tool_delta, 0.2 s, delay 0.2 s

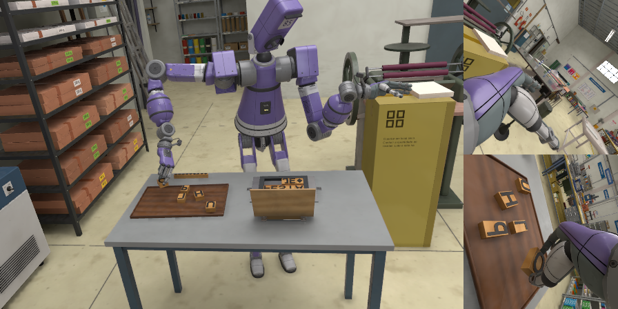R -373 733 1388, -42 88 -21, 46 0 -89, 28, tips 15 17 124, 15 75 125, 7 44 66, -10 41 58. L 667 433 1424, 77 14 -62, -63 6 -77, 96, tips 15 12 123, 21 -106 124, 4 -106 125, -13 -107 122. Base. Camera 820, -4 42 91, 100 9 0

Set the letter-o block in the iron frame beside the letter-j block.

R556532457480500461485t501513498i502487498m500500498r500501499 L500500500 B500500500
